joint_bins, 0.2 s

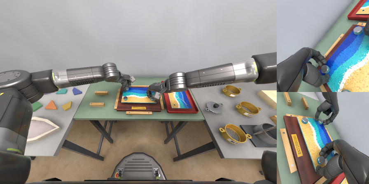R joints 116 38 -129 118 61 -35 59, 444 -91 67, -1 -2 -100, 78 62 -2, 32, tips 16 23 124, 24 70 126, 6 70 125, -10 40 66, -21 39 59. L joints 91 35 -97 101 57 -59 57, 534 79 67, 0 0 -100, -94 34 1, 31, tips 15 -23 124, 24 -70 125, 6 -70 126, -10 -40 65, -22 -39 60. Torso joints 295. Base. Head 0 46. Camera 92 -1 523, 66 0 -75, 0 -100 0

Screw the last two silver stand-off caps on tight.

139 122 111 117 191 159 42 85 128 128 128 128 128 128 128 128 128 128 128 128 128 128 128 127 120 130 129 117 101 168 83 128 128 128 128 128 128 128 128 128 128 128 128 128 128 128 128 128 128 128 128 128
